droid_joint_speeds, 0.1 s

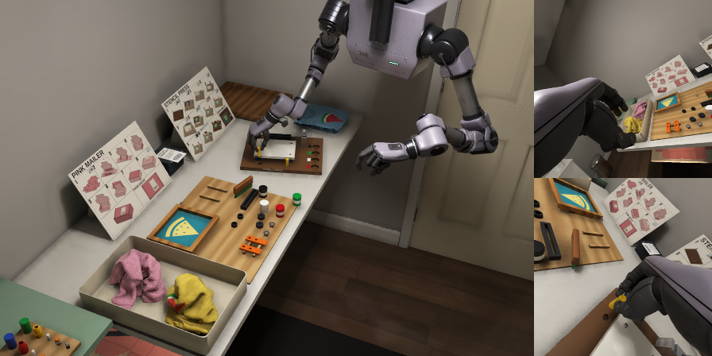R joints -46 26 103 -24 -37 78, 201 -452 113, 0 0 -100, 78 -62 0, 5, tips 15 36 124, 21 57 125, 5 55 125, -12 42 56, -28 40 51. L joints -9 30 136 64 -57 -25, 433 180 411, 34 -41 -84, -54 65 -54, 40, tips 15 -19 124, 23 -74 126, 5 -74 125, -11 -40 66, -27 -38 59. Torso joints 763. Base. Camera 1801 848 1450, -64 -50 -59, -62 78 1

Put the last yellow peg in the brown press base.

[0.22, -0.19, -0.52, -0.29, 0.25, 0.23, 1.00, 0.000, 0.000, 0.000, 0.000, 0.000, 0.000, 0.000, 0.000, 0.000, 0.000, 0.000, 0.000, 0.000, 0.000, 0.000, 0.01, 0.00, -0.01, 0.00, 0.00, 0.00, 0.58, 0.000, 0.000, 0.000, 0.000, 0.000, 0.000, 0.000, 0.000, 0.000, 0.000, 0.000, 0.000, 0.000, 0.000, 0.000, 0.001, 0.000, 0.000, 0.00]
